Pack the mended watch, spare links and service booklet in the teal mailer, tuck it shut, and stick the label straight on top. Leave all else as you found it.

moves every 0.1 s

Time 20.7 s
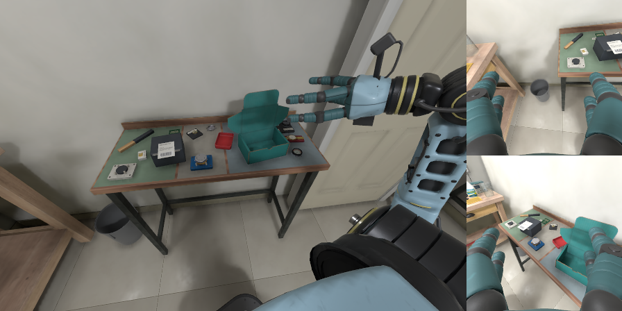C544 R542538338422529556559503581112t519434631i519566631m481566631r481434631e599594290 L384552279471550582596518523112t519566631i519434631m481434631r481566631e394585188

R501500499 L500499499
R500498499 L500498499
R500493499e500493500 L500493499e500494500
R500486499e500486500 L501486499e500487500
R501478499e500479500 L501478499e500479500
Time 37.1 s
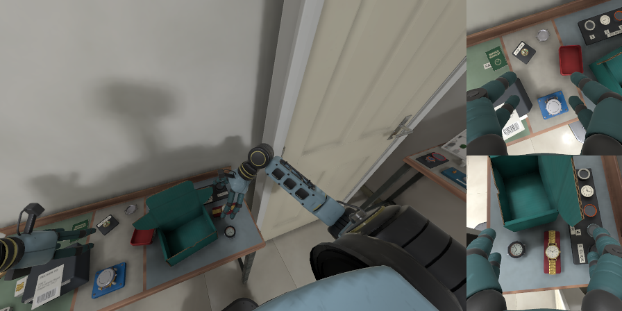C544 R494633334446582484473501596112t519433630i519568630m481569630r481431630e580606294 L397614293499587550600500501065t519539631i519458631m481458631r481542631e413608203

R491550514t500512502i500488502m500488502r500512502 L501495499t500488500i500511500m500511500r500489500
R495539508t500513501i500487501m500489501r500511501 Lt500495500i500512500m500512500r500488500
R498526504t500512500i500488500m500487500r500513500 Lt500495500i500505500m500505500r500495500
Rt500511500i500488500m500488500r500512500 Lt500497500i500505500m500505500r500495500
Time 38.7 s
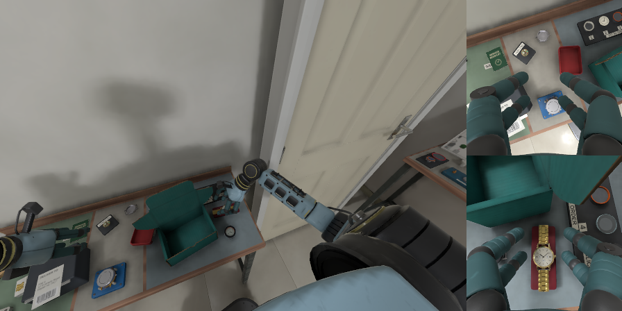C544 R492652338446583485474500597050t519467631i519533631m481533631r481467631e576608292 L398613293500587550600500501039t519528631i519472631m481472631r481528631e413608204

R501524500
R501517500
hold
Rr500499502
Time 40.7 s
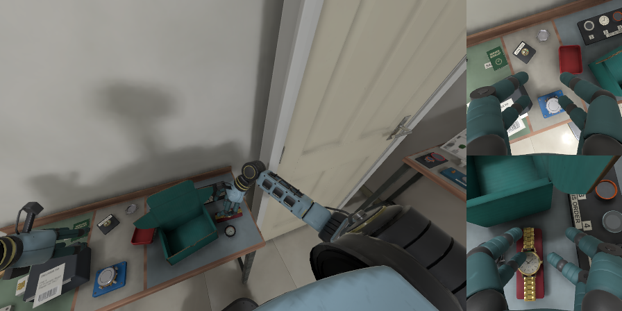C544 R492654339446583483475503597055t519464631i519535631m481509626r481467629e575609294 L397613294500586550600500501039t519528631i519472631m481472631r481528631e413608205

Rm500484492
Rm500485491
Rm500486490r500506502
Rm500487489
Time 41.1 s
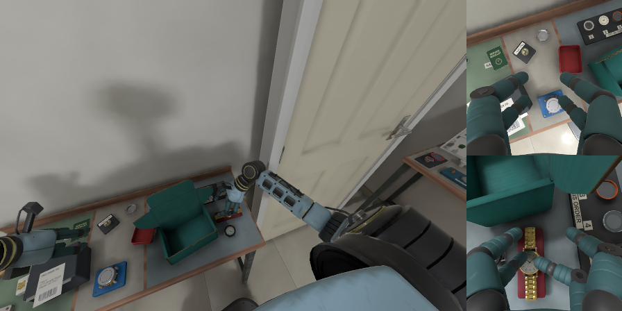C544 R492654339446583483475503597055t519464631i519535631m481492616r481468630e575609294 L397613294500586550600500501039t519528631i519472631m481472631r481528631e413608205

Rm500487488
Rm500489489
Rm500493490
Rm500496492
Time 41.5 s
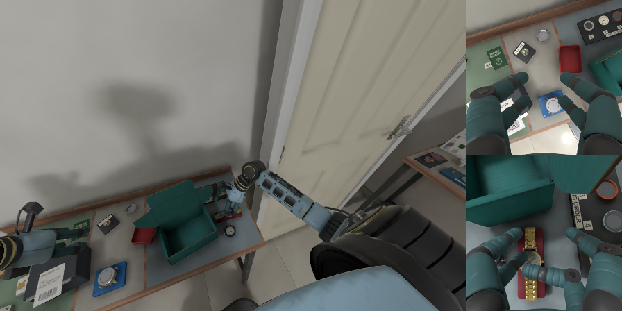C544 R492654339446583483475503597055t519464631i519535631m481480604r481468630e575609294 L397613294500586550600500501039t519528631i519472631m481472631r481528631e413608205

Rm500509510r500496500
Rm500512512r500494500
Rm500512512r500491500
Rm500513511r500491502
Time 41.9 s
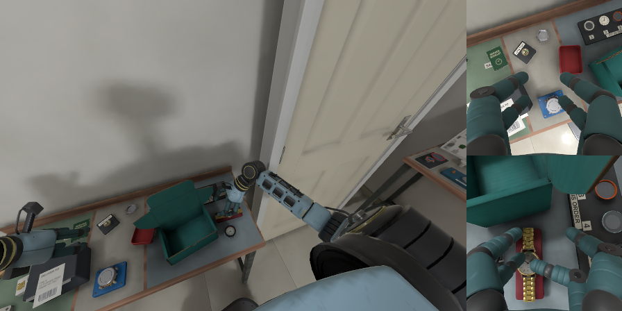C544 R492654339446583484475503597055t519464631i519535631m481491614r481465628e575609294 L397613294500587550600500501039t519528631i519472631m481472631r481528631e413608205

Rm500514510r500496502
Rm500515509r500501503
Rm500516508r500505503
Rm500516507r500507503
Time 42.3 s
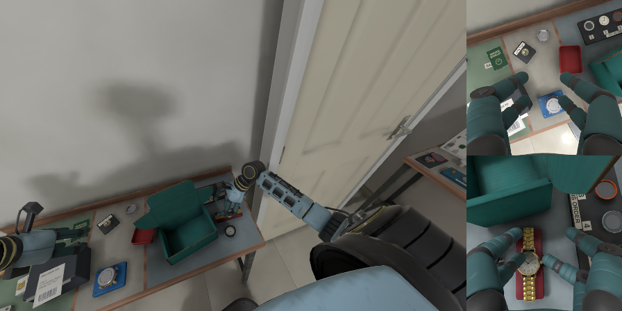C544 R492654339446583484475503597055t519464631i519535631m481507625r481466628e575609294 L397613294500586550600500501039t519528631i519472631m481472631r481528631e413608205

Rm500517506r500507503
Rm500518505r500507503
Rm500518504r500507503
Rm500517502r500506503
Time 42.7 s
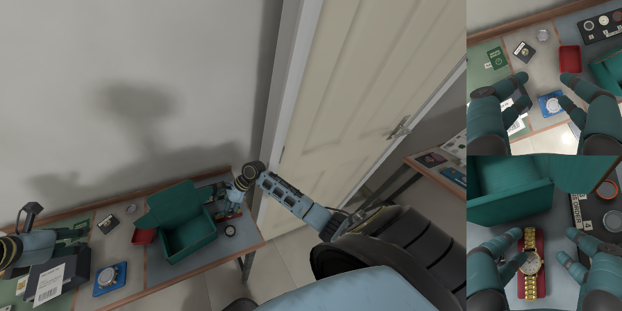C544 R492654339446583483475503597055t519464631i519535631m481524630r481468630e575609294 L397613294500586550600500501039t519528631i519472631m481472631r481528631e413608205

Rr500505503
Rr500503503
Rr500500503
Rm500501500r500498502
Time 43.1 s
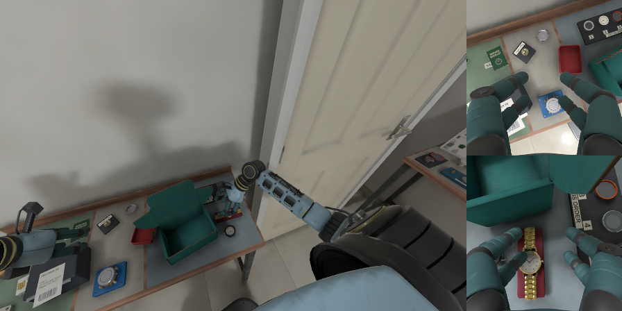C544 R492654339446583483475503597055t519464631i519535631m481535631r481468631e575609294 L397613294500586550600500501039t519528631i519472631m481472631r481528631e413608205

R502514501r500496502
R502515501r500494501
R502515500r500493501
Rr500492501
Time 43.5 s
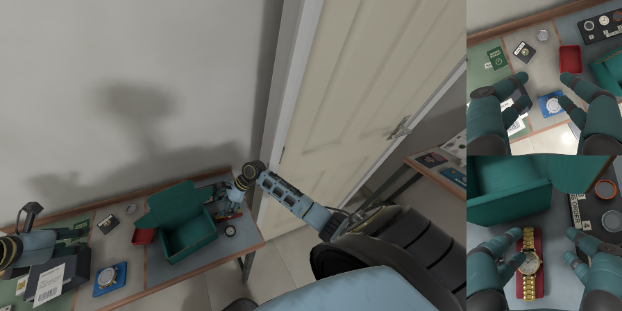C544 R492654340446583483475503597055t519464631i519535631m481535631r481466629e575609294 L397613294500586550600500501039t519528631i519472631m481472631r481528631e413608205

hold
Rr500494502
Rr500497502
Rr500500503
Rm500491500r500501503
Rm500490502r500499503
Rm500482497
